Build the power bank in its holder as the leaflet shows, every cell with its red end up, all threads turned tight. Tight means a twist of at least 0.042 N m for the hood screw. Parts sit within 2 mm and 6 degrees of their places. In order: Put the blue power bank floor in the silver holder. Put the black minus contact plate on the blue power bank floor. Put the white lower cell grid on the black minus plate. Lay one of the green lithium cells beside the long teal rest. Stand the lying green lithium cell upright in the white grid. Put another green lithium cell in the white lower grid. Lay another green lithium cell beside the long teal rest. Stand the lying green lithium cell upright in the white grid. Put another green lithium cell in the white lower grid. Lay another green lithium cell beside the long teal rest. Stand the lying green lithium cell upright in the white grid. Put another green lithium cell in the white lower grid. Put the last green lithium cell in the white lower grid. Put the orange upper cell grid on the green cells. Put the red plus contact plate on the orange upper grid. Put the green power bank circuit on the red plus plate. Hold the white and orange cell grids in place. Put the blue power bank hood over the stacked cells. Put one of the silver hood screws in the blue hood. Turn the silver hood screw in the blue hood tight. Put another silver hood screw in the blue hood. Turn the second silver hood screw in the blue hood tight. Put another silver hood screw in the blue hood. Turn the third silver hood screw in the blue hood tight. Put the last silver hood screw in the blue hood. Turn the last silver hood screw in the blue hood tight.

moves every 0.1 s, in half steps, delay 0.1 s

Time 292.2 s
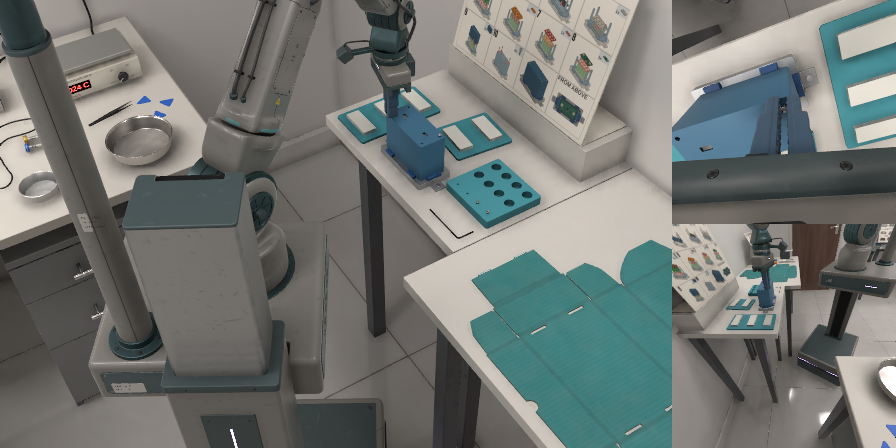C544 R510750579499600501495499600005e479630522

R501500497500616500500e464500523
R503500496500614500500
R501500497498614501500
R501500497498616501500
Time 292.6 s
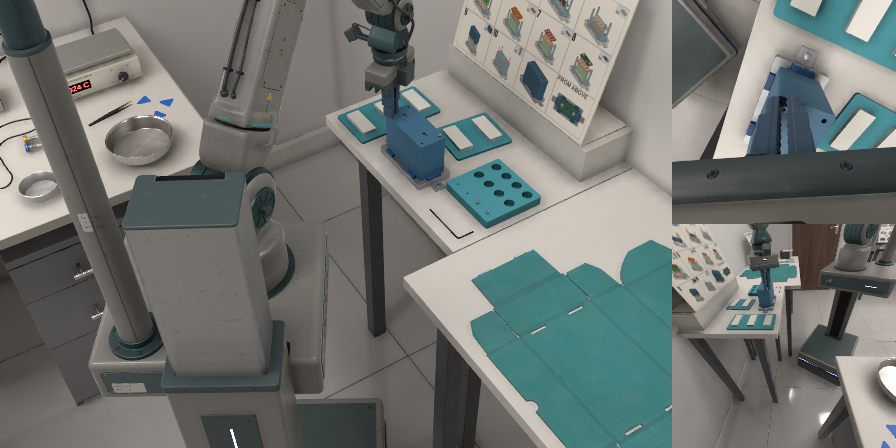C544 R510750579500600502571499570005e473630526

R501500497498616501500
R501500497498614501500
R501500497498614501500
R501500497498616501500
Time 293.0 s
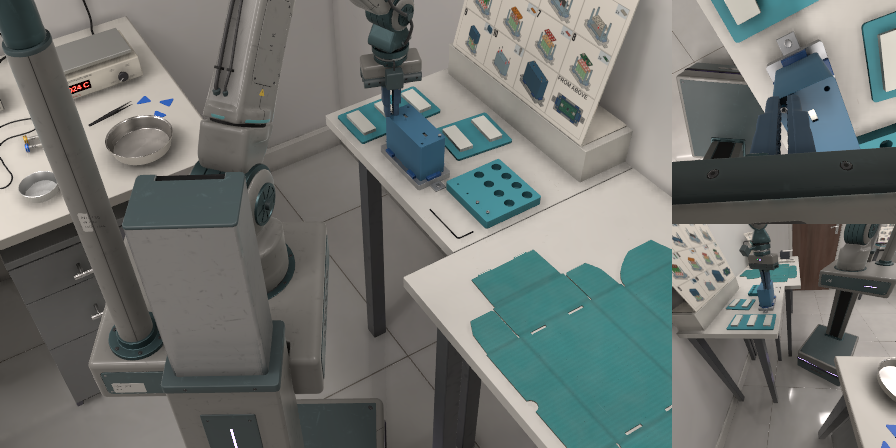C544 R510750579499600501600501494005e467631530

R500500496498616501500
R498500496500614500500e462510527
R498500496498614501500
R499500498498616501500
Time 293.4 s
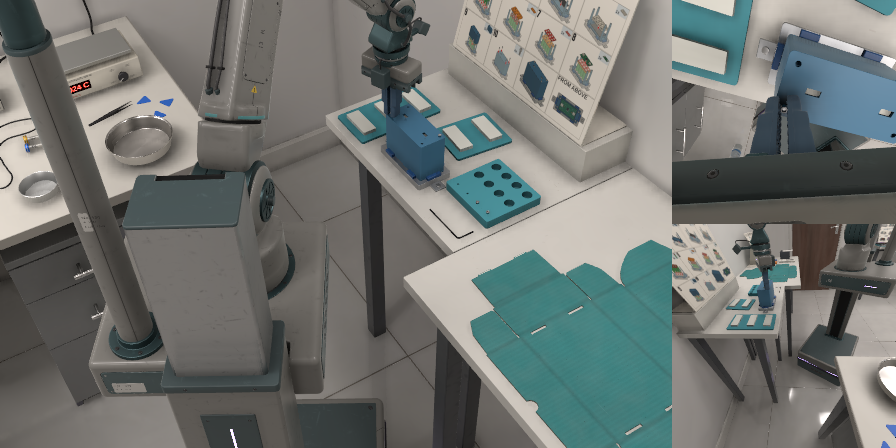C544 R510750579500600502563502422005e460633535

R499500498498616501500
R499500498500614500500
R499500498500614500500
R499500498501614502500
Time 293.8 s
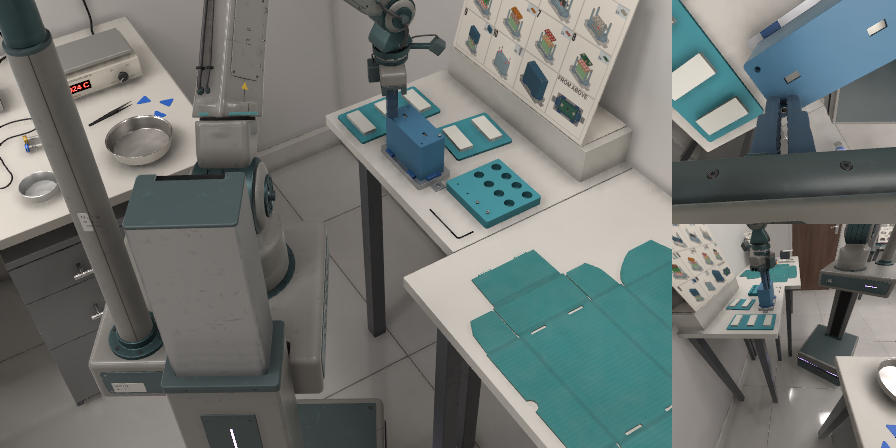C544 R510750579500600501484501401005e453636540

R500500500501616502500
R498500501500616500500
R498500501500614500500
R500500500500614500500e463530529
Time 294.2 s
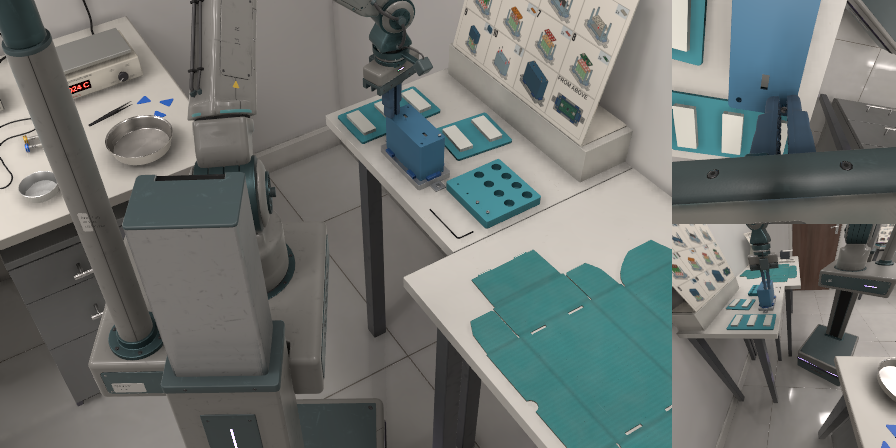C544 R510750579500600501416500446005e446641545

R500498500501616502500
R500498500500616500500
R500498500500614500500
R500500500500614500500
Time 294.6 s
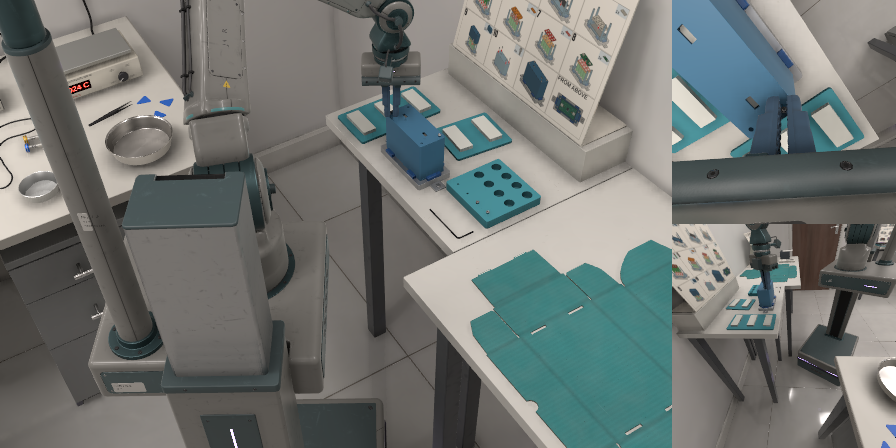C544 R510750579499600501403499526005e439648550

R500500500500616500500
R502498499500608500500e473538522
R502498499500568500500
R502500499499526498500
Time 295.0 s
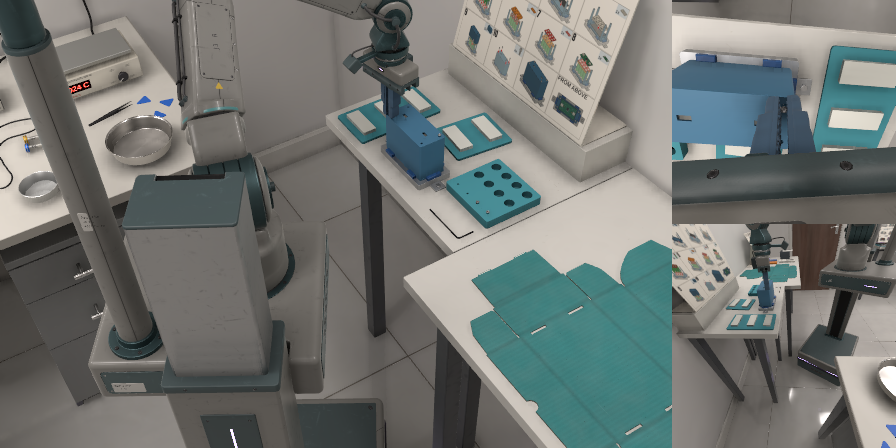C544 R510750579499600501450499586005e434655554

hold
hold
R502498499500454500510
R502498499500406500506
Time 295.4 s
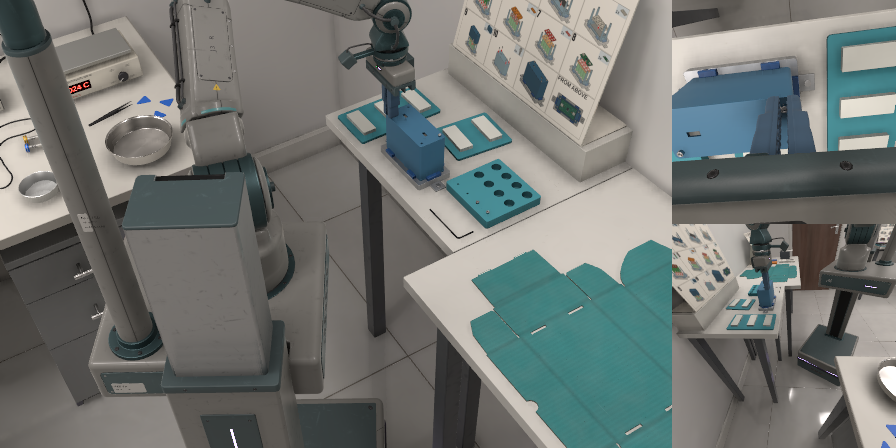C544 R510750579500600501451499587006e434654554

R502500499502386499500
R500500500502386499500
R498500501500384500500e526470479
R500500500499384498500
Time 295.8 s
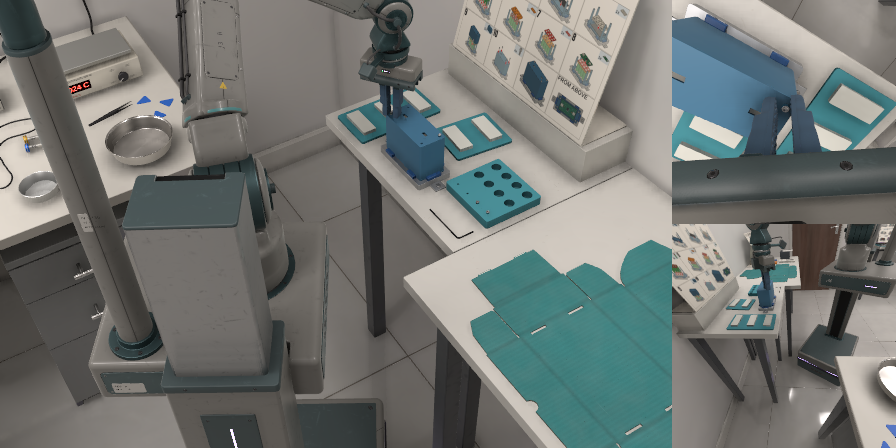C544 R510750579500600502403499525011e441646549

R500500500499386498500
R500498500500386500500
R500500500500384500500
R500500500500384500500
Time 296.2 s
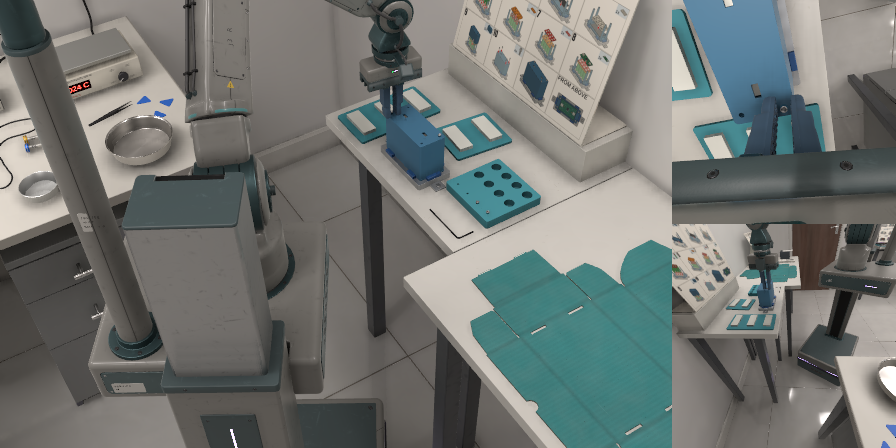C544 R510750579500600501417500444011e447640544

R499500498500386500500
R500500500500386500500e531482477
R500500500500386500500
R500500500500384500500
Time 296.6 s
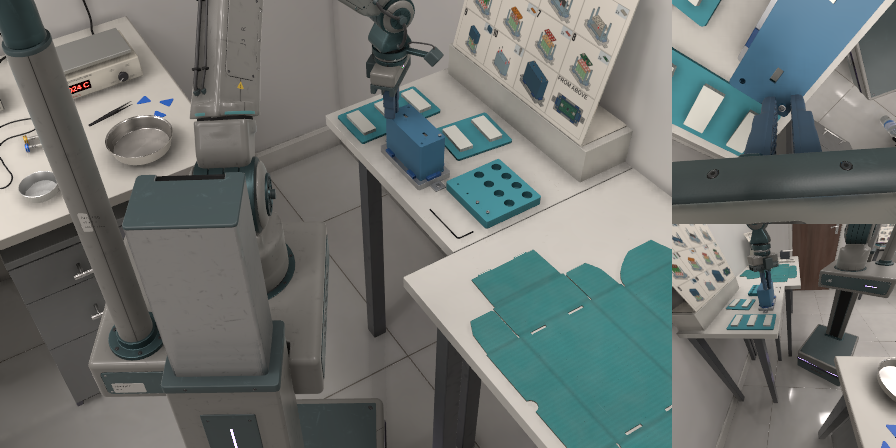C544 R510750579500600501486501401011e454636539

R502498499500384500500
R500500500500386500500
R500500500500386500500
R500500500500386500500
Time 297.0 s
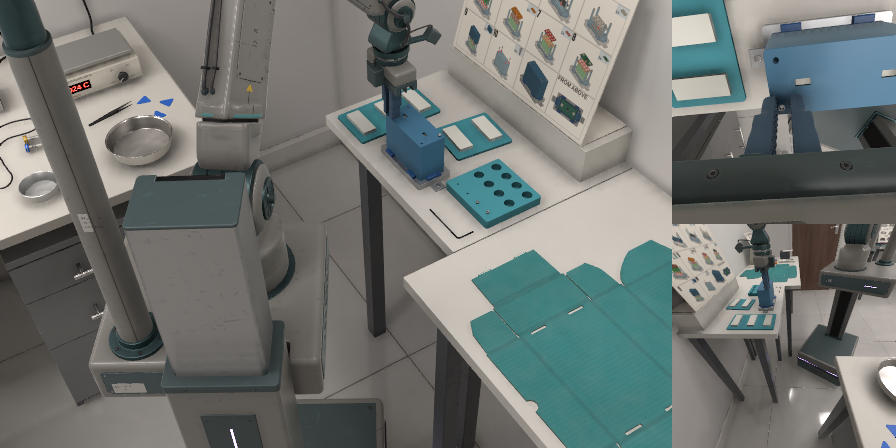C544 R510750579499600501564501423011e462633533

R500500500500386500500
R500500500502384499500e525492482
R500500500502384499500
R499498498499386498500
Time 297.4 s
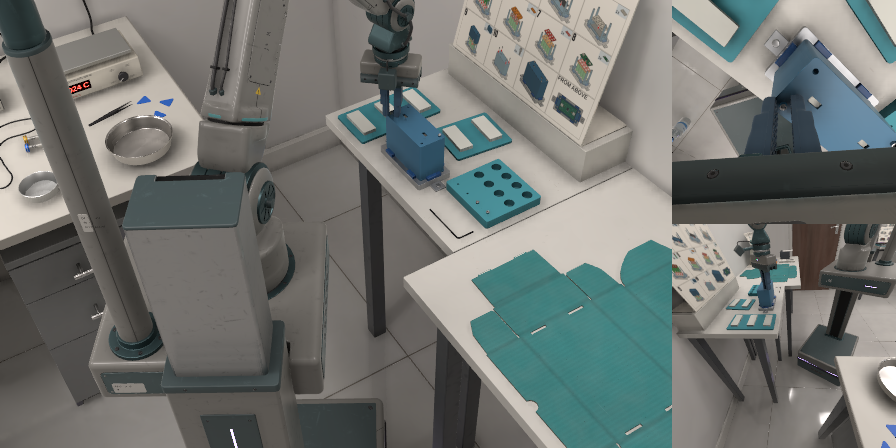C544 R510750579499600501600501496011e468631529

R500498500499386498500
R500500500500386500500
R500500500500386500500
R500500500500386500500
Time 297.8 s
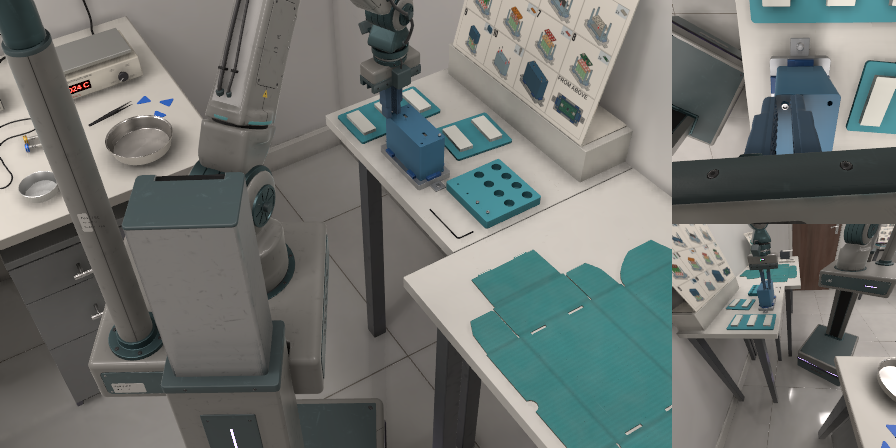C544 R510750579499600501570500571011e474630525

R500500500499384498500
R500500500499384498500
R500500500500386500500
R500500500500386500500
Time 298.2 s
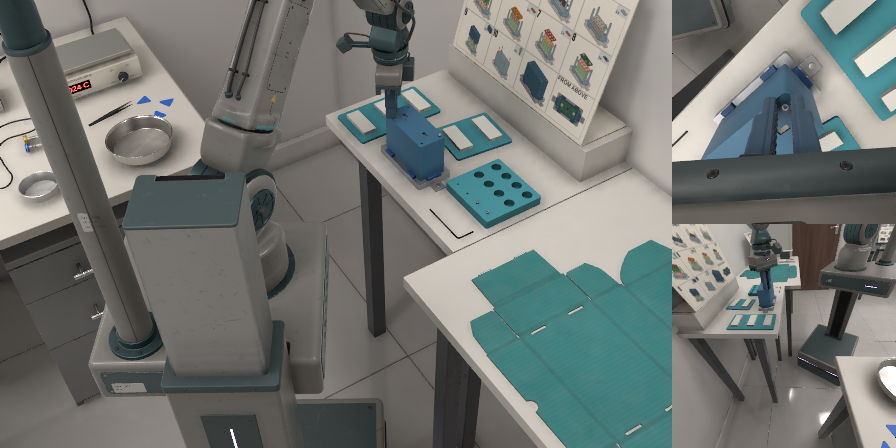C544 R510750579500600500493500600011e481630521

R500500500500386500500
R500500500500394500500
R500500500500432500500
R500500500500474500500
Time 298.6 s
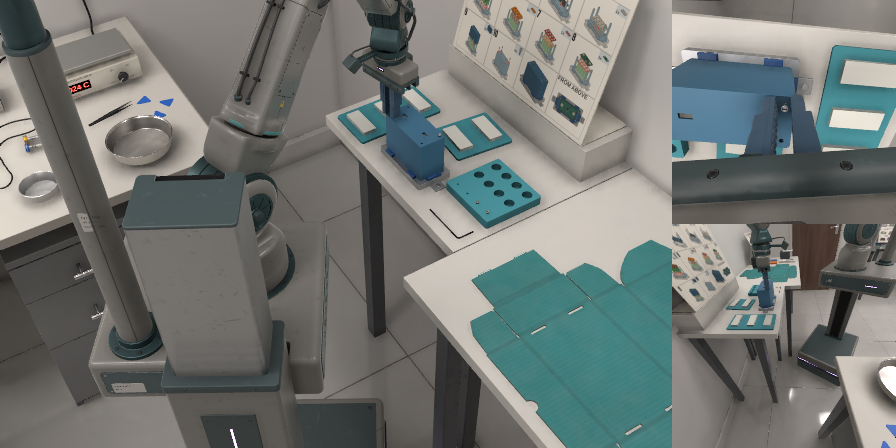C544 R510750579500600501426499567011e486631517

hold
hold
R500500500500546500488e481496511
R500500500503592501500
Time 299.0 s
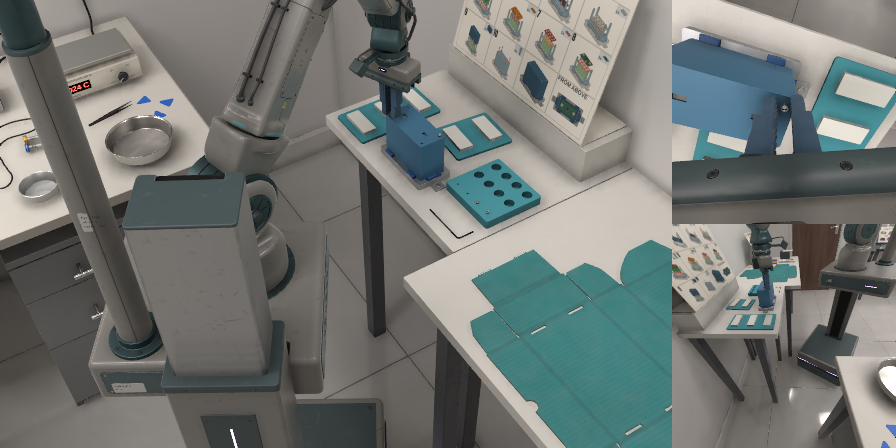C544 R510750579500600501424499565009e485631518

R502500499502614499500
R502498499500616500500
R502500499500616500500
R501500497501616502500
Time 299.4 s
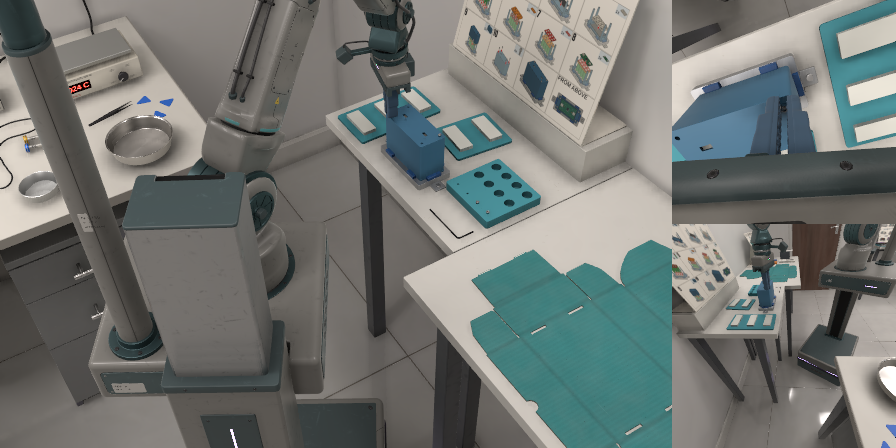C544 R510750579500600501495499600005e479630522

R501498497501616502500
R501500497500614500500
R501500497498614501500
R501500497498616501500e464504526
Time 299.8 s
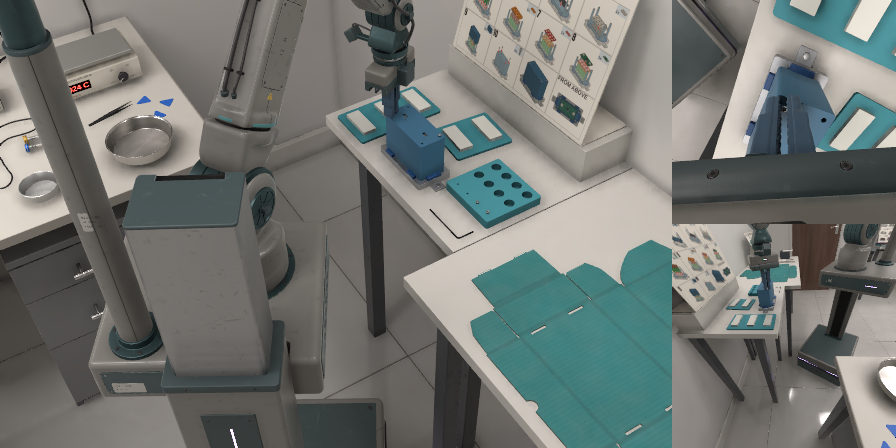C544 R510750579500600502571499570005e473630526

R501500497498616501500
R501500497500614500500
R501500497500614500500
R500500496500614500500
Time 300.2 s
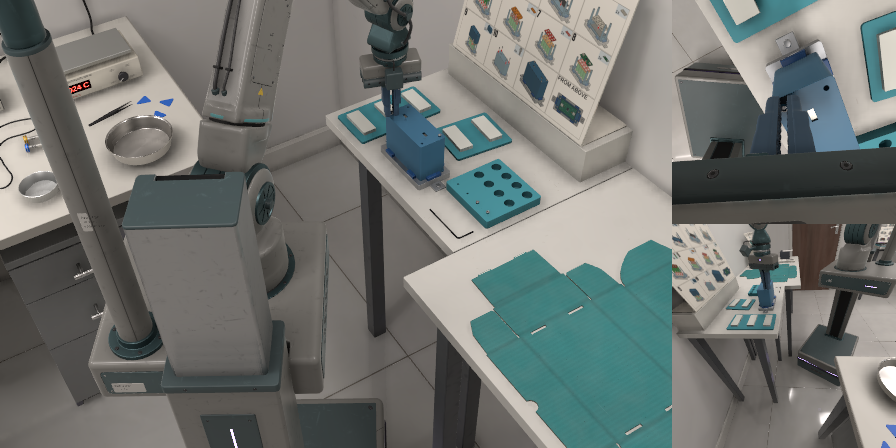C544 R510750579500600501600500494005e466631530

R500500496498614501500
R501500497499616503500
R499500498499616503500
R499500498500614500500
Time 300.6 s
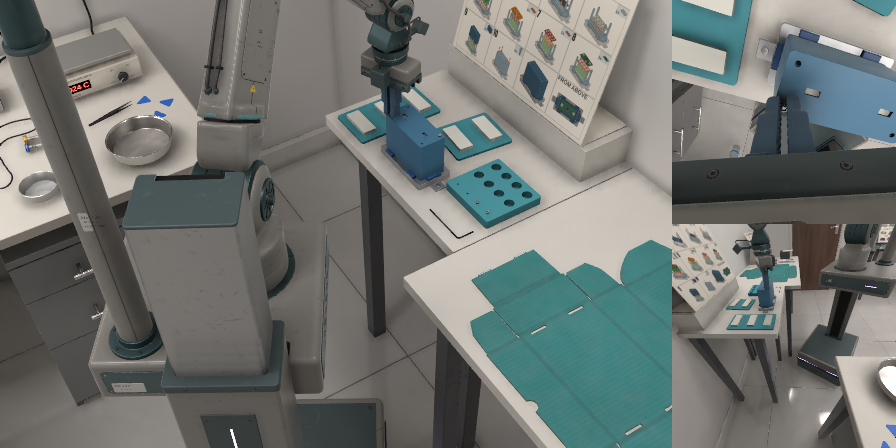C544 R510750579500600501562501422005e460633535

R499502498500614500500e460516528
R499500498500616500500
R499500498498616501500
R499500498500614500500
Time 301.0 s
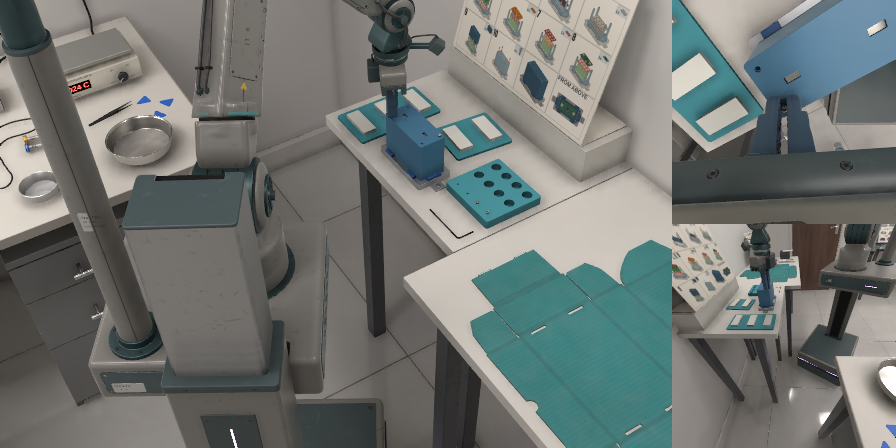C544 R510750579500600501484501401005e452637540

R499500498500614500500
R499498498500614500500
R499498498501614502500
R500500500500616500500
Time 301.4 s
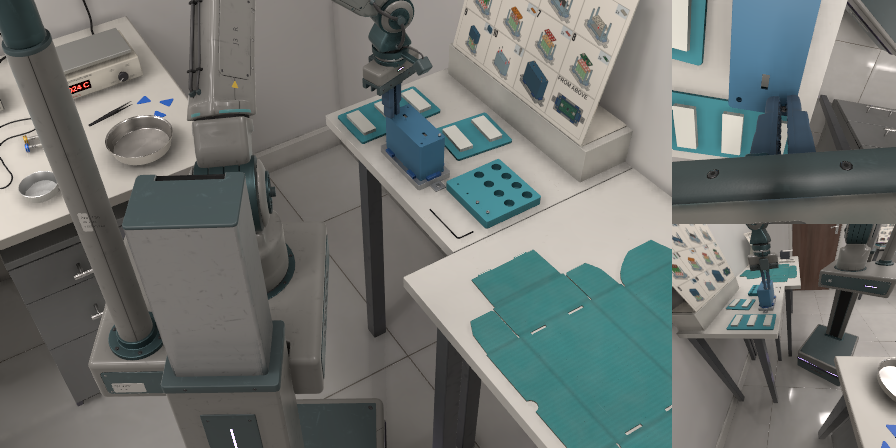C544 R510750579500600501416500446005e445641545

R500500500500616500500
R500500500500614500500e464536528
R500498500500614500500
R500498500500616500500
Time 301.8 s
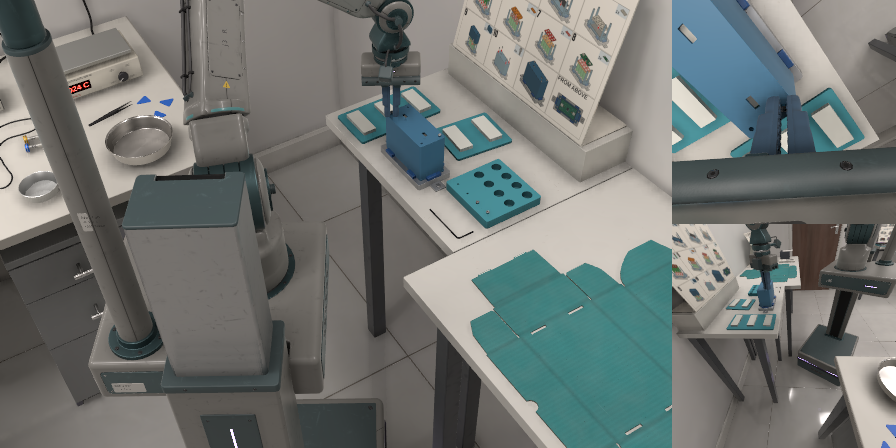C544 R510750579500600501403499526005e438649551

R500500500500616500500
R500500500500608500500
R502500499500568500500
R502500499500526500500
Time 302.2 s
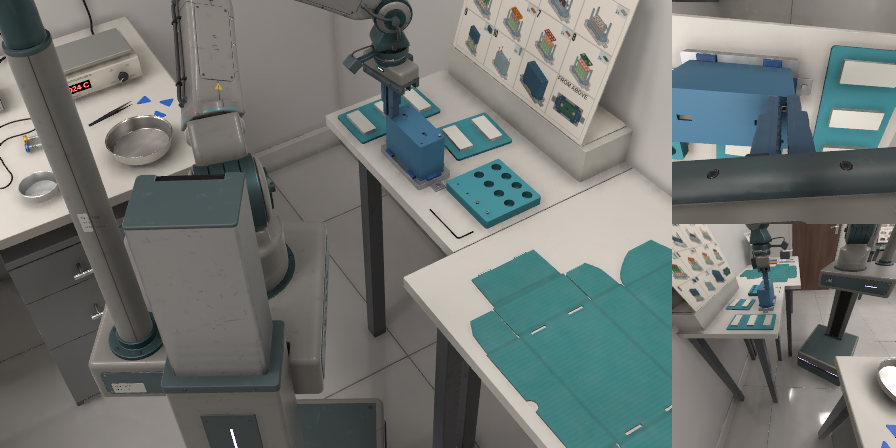C544 R510750579500600501450499586005e434655554

hold
hold
R502500499501454497510
R502500499501406497506e517474483
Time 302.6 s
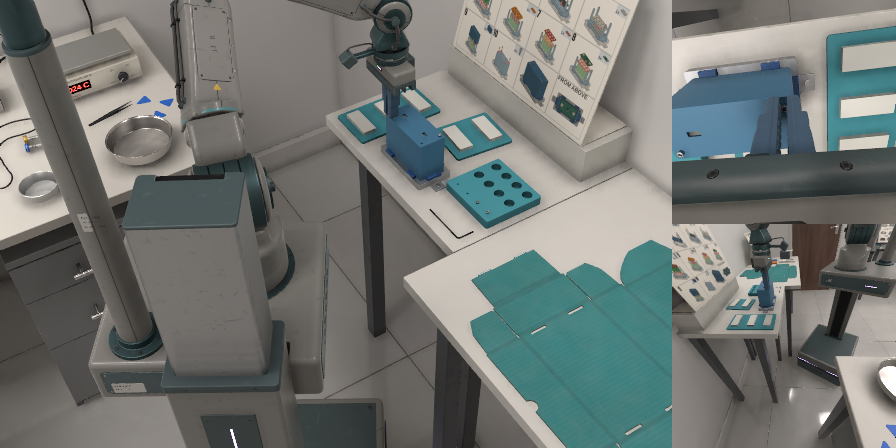C544 R510750579500600501451499587005e434654554

R502498499500386500500
R500498500500384500500
R498498501500384500500
R499500498500386500500
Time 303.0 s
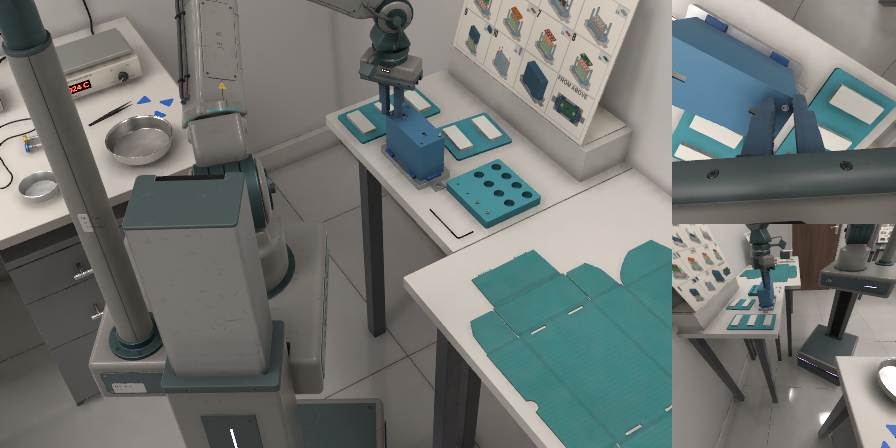C544 R510750579500600501403499524015e440646549

R500500500500386500500e527472478
R500500500500384500500
R500500500499384498500
R500500500500386500500
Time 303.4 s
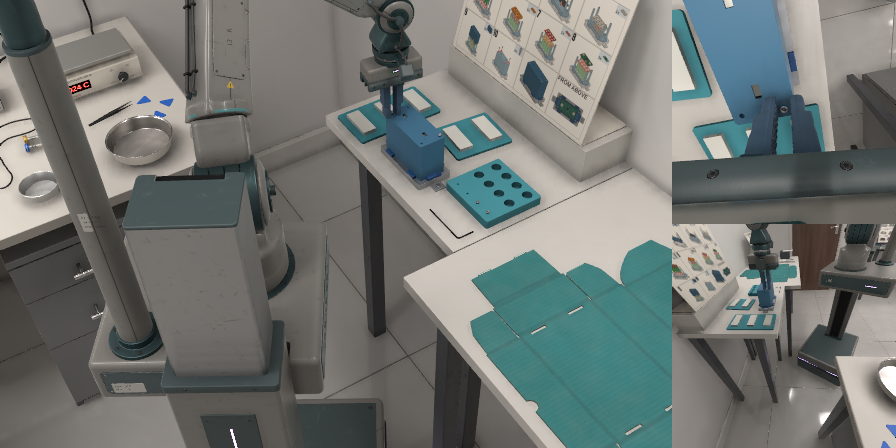C544 R510750579500600501417500444011e447640544

R500498500500386500500
R500498500500386500500
R500500500499384498500
R500500500500384500500
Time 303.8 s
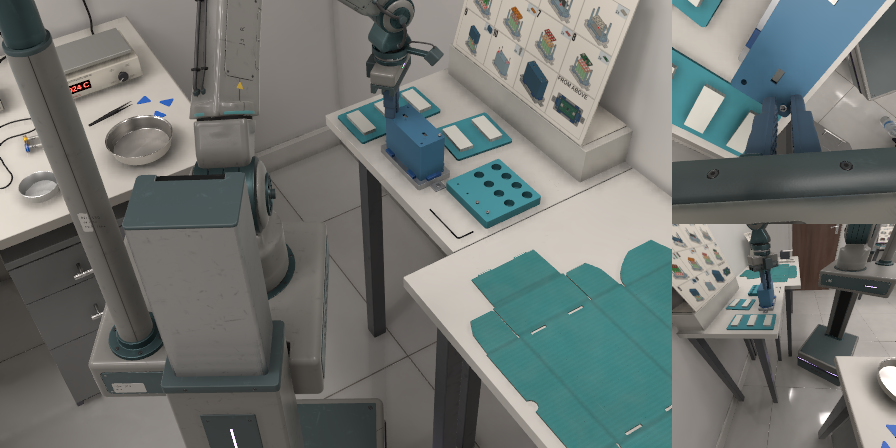C544 R510750579500600501485501401011e454636539

R500500500500386500500e528486480
R500500500500386500500
R500500500499386498500
R500498500499386498500
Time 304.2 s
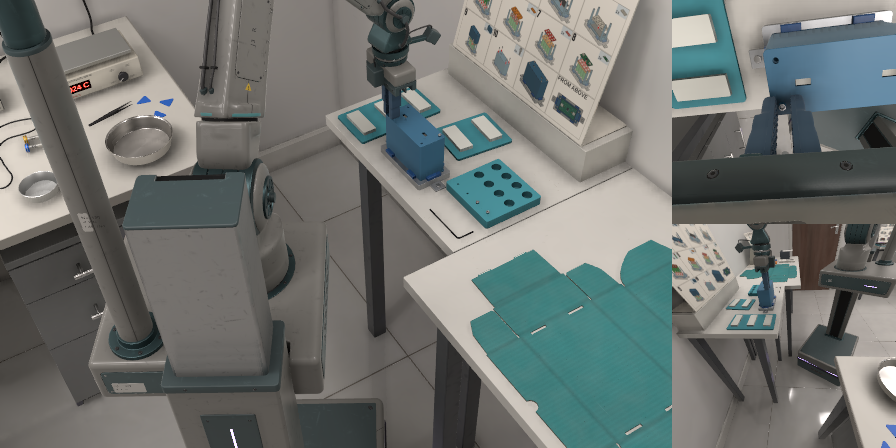C544 R510750579500600501564501423011e461633534

R499498498500384500500
R500500500500384500500
R502500499499386498500
R500500500499386498500
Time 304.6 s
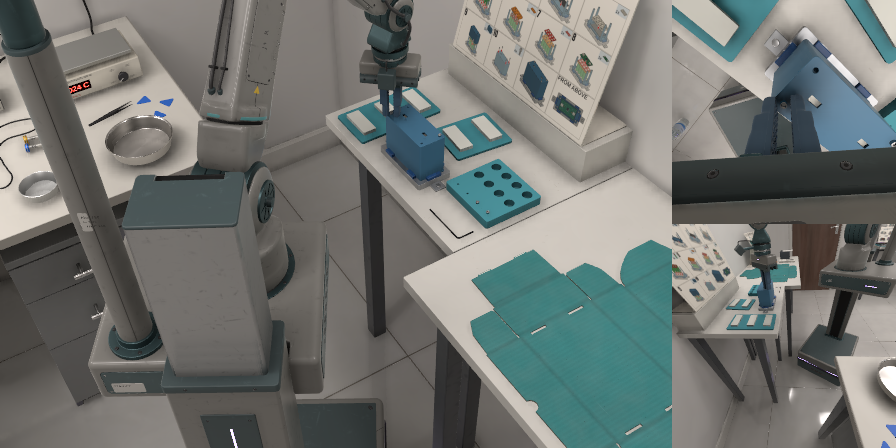C544 R510750579500600501600500496011e468631529

R498498501500386500500
R500500500498386501500
R500500500499386498500
R500500500499384498500e524500485
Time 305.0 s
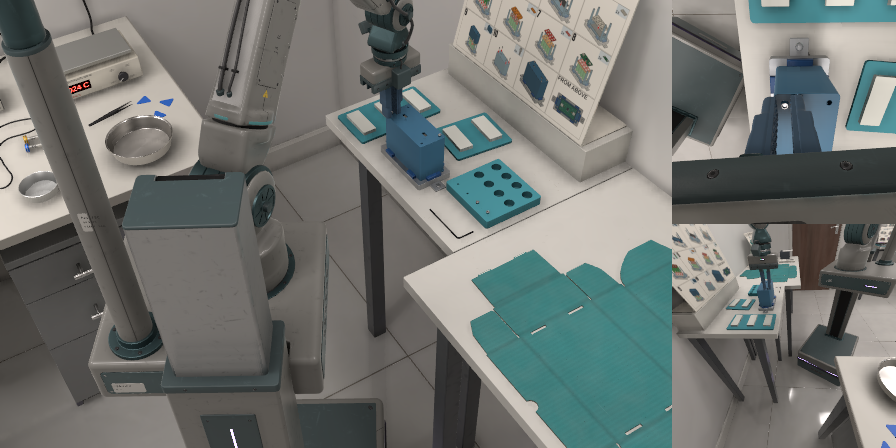C544 R510750579500600501570499571011e474630525

R500500500500384500500
R500500500500386500500
R500500500500386500500
R500500500499386498500
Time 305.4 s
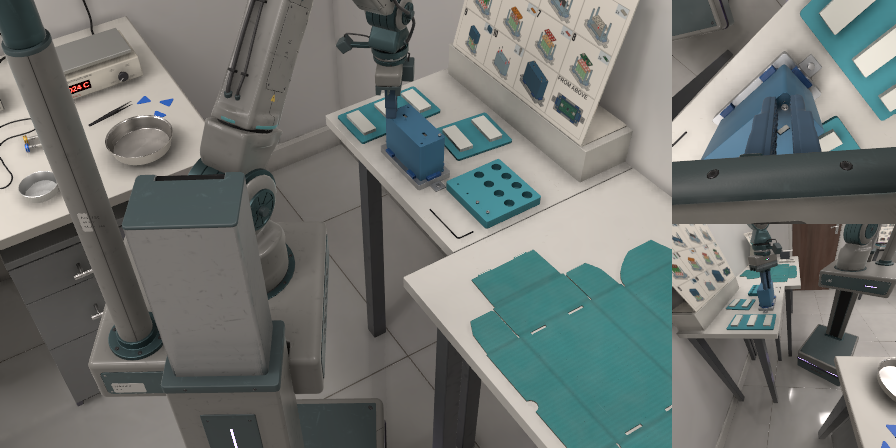C544 R510750579500600501494499600011e480630521

R500500500499386498500
R499500498498392501500
R500500500500432500500
R501500502500474500500
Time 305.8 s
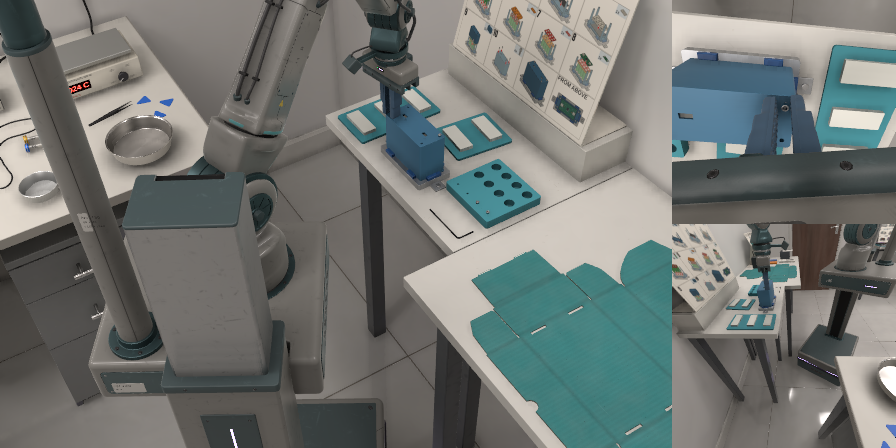C544 R510750578500600501425499566011e486631518

hold
hold
R499500498500502500496
hold
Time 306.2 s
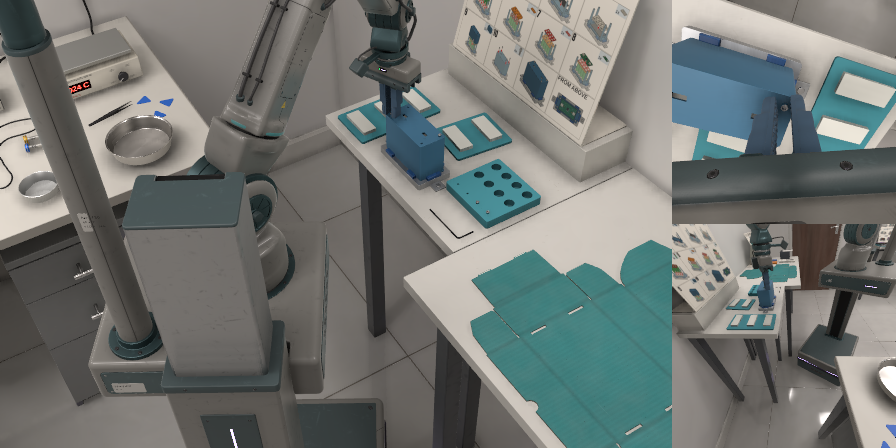C544 R510750579500600501422499563009e486631518

R501500497500500500497
hold
hold
hold
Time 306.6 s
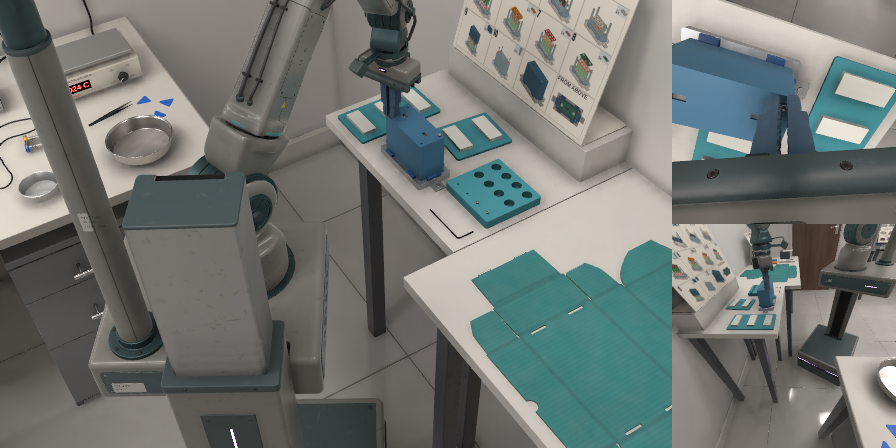C544 R510750579500600501422499563005e486631518

R502500499500546500500
R502500499501594502500
R501500497500616500500
R501500497500616500500
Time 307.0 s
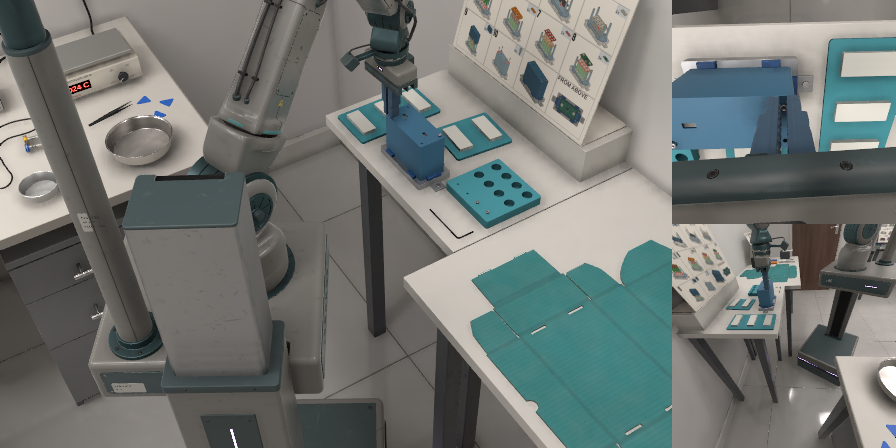C544 R510750579500600501465499594005e482630520

R501500497500614500500
R501500497500610500500
R501500497500584500500
R501500497498556501500
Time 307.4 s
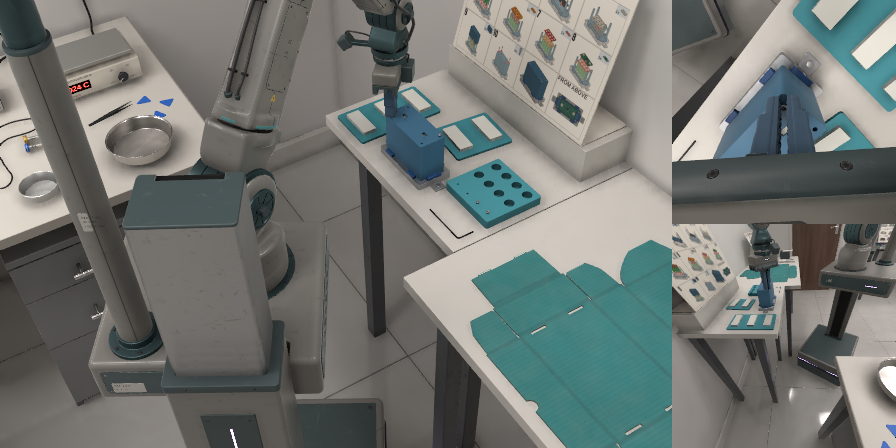C544 R510750579500600502538498593005e477630523

R501500497498542501500
R501500497500540500500
R501500497500538500500
R501500497500542500500
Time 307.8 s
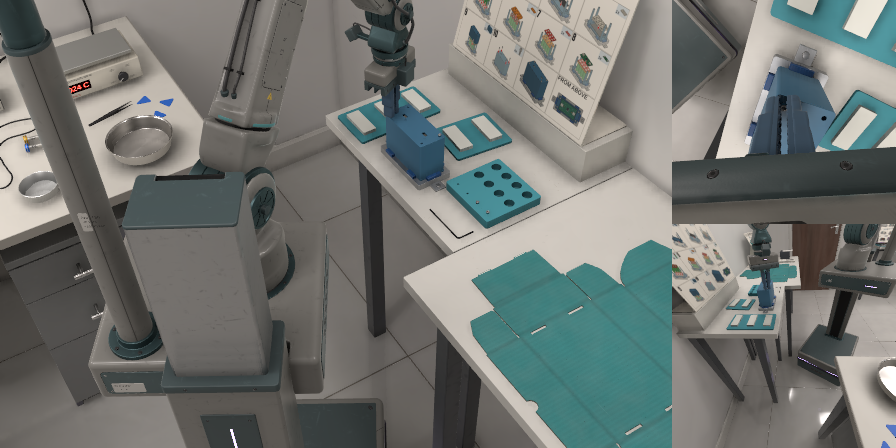C544 R510750579500600502563499577005e475630525

R501500497498568501500
R501500497498598501500
R501500497498612501500
R501500497500614500500
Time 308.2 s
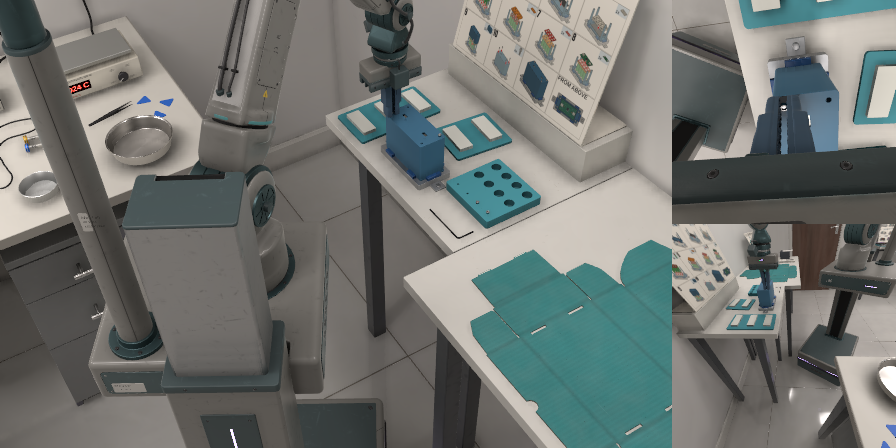C544 R510750579500600501597500525005e470630528

R500500496500616500500
R500500496500616500500
R500500496501616502500e464510526
R501500497499614503500
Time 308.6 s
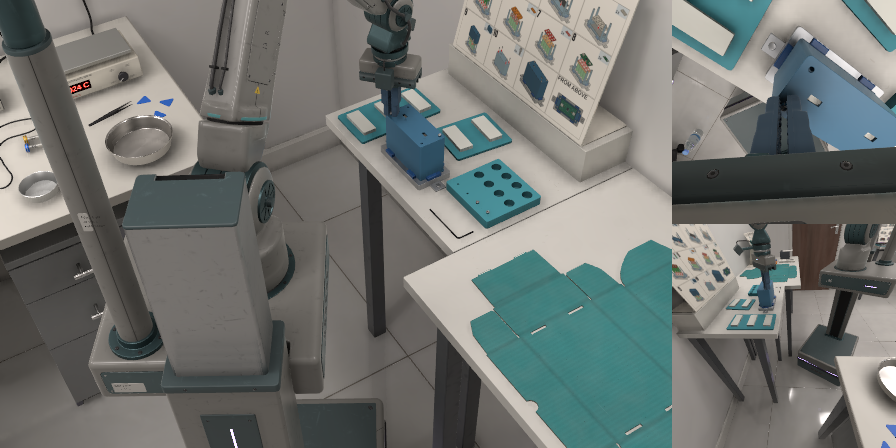C544 R510750579500600502584501445005e463632532

R499500498498614501500
R499500498498616501500
R498500496500616500500
R499500498500610500500
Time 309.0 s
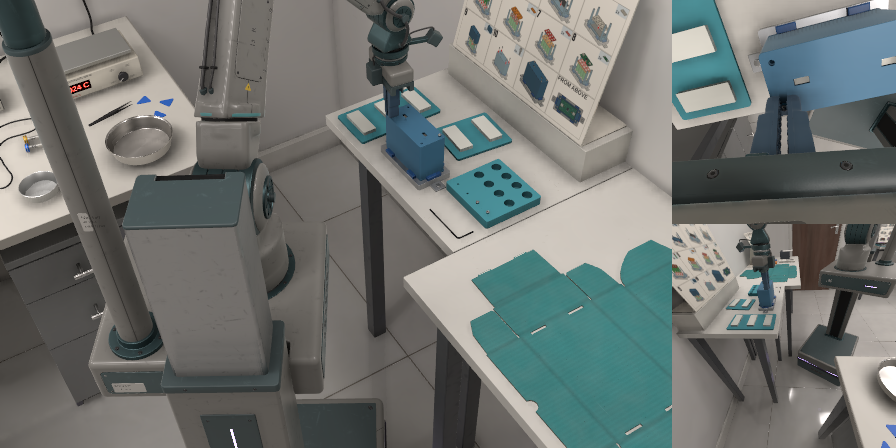C544 R510750579500600501515501401005e456634537

R499500498500584500500
R499500498500556500500
R499500498500540500500
R499500498500538500500
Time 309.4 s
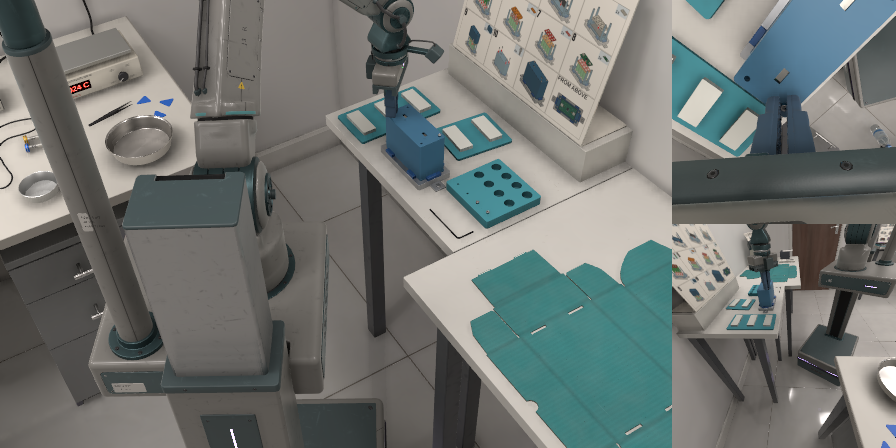C544 R510750579500600501467501405005e452636540

R499500498501538502500
R499500498501542502500
R499500498500568500500
R499500498498596501500
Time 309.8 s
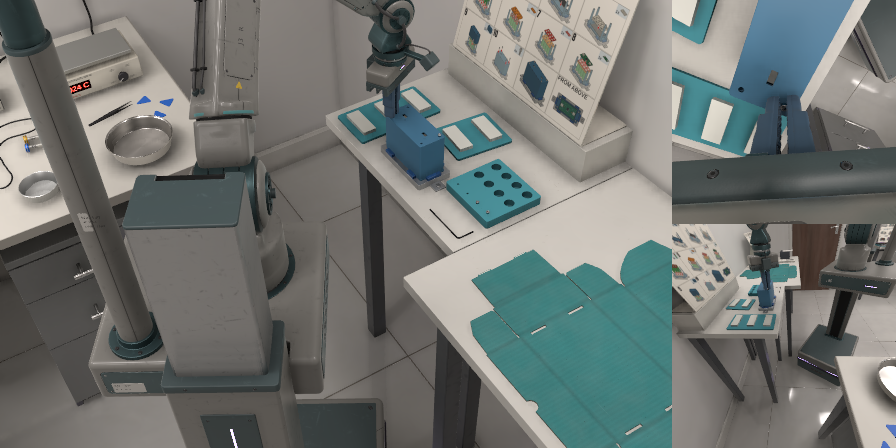C544 R510750579500600501436501423005e449638542

R499500498498612501500
R500500500500616500500e463532530
R500500500500616500500
R500500500500610500500
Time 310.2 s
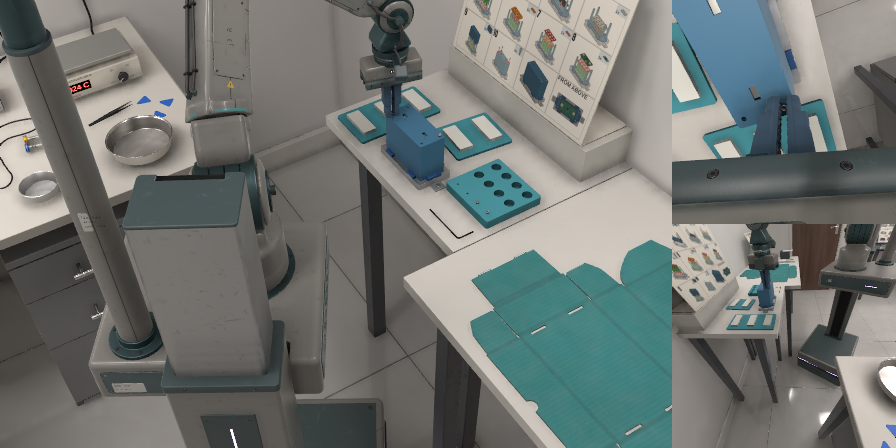C544 R510750579500600501400500495005e442644548

R500500500500584500500
R500500500500496500500
hold
hold
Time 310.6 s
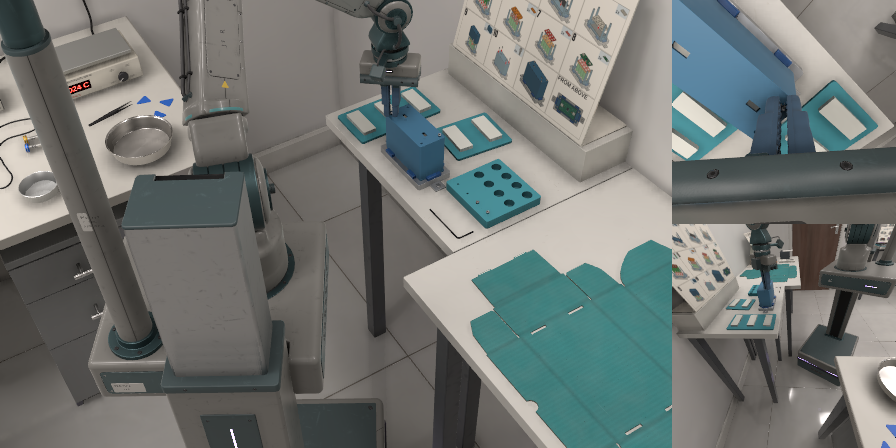C544 R510750579500600501401500513005e441645549

hold
hold
R500500500500458500510
R500500500500418500506
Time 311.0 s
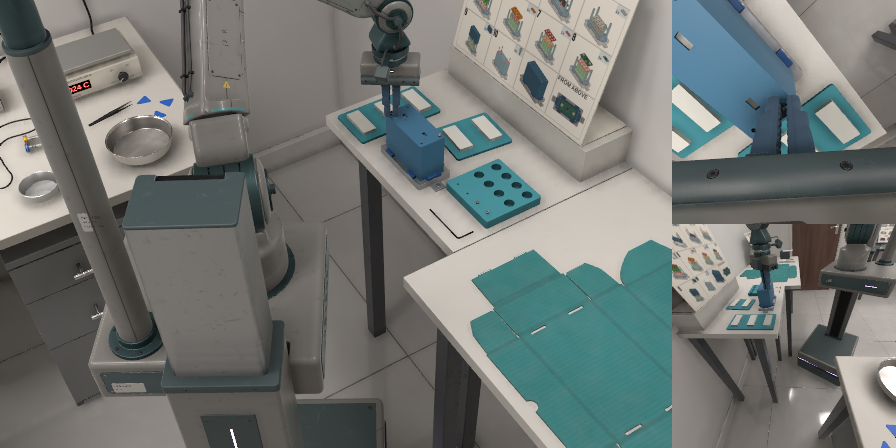C544 R510750579500600501400500502015e442645548

R502498499500400500500
R502500499500400500500
R500500500500400500500e524480480
R500498500500400500500
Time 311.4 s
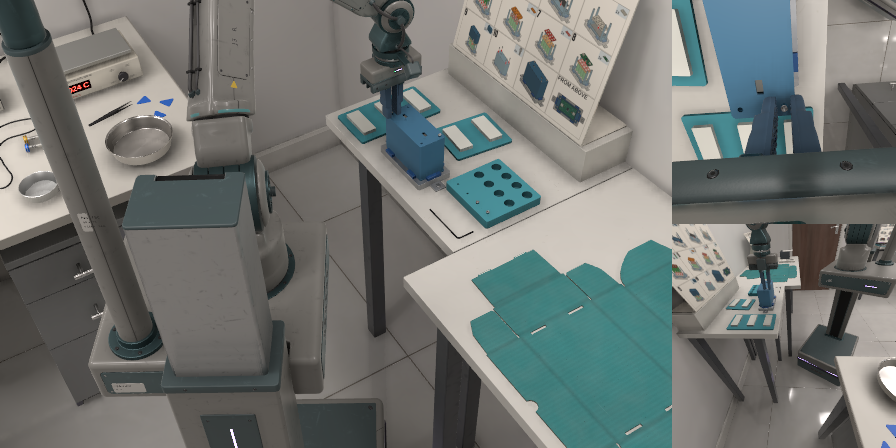C544 R510750579500600501424500435011e448639543

R500500500500398500500
R500500500500398500500
R500500500499400498500
R500500500499400498500
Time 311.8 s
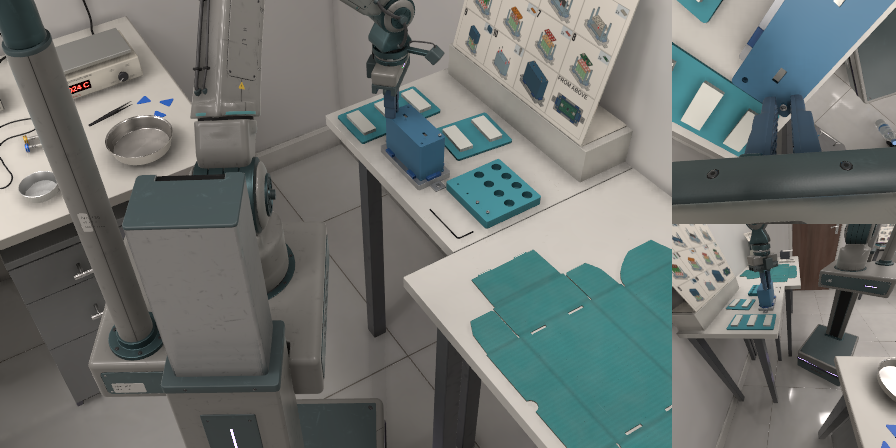C544 R510750579500600501487501401011e454636539

R500498500500400500500
R499498498500400500500
R500500500500400500500
R498500501500400500500
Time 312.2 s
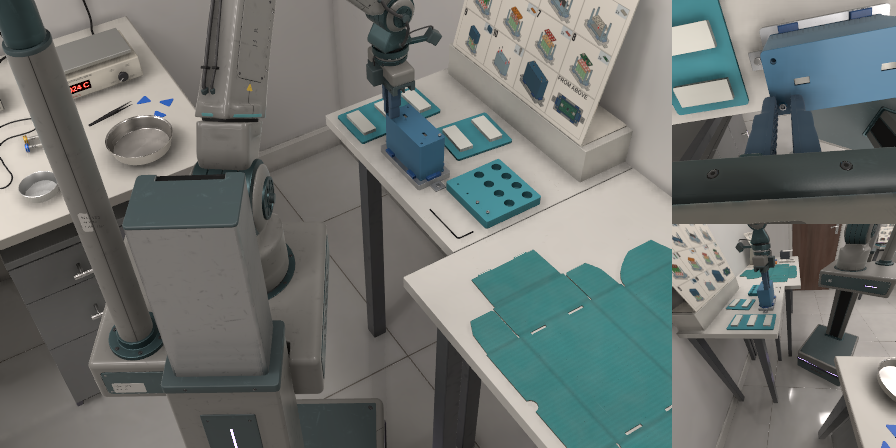C544 R510750579500600501556501417011e461633534

R500500500500400500500
R500498500500406500500
R500500500500440500500e510498493
hold
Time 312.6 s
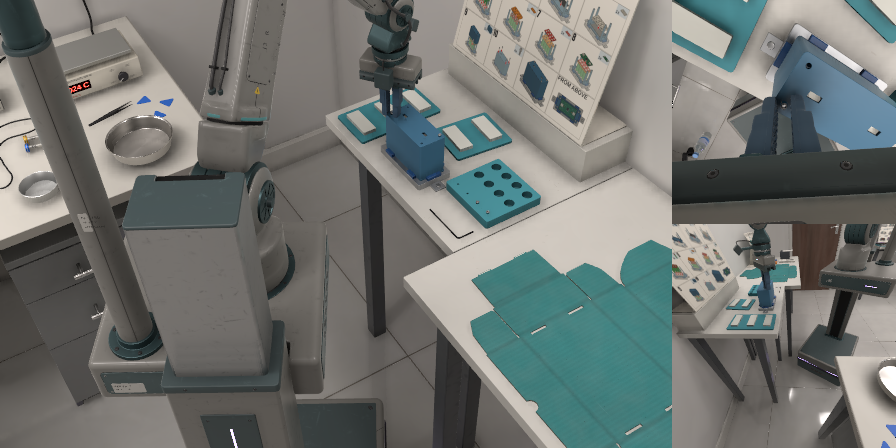C544 R510750579500600501594501466011e465631531

R498500501499496498500
hold
hold
R502500499500502500496
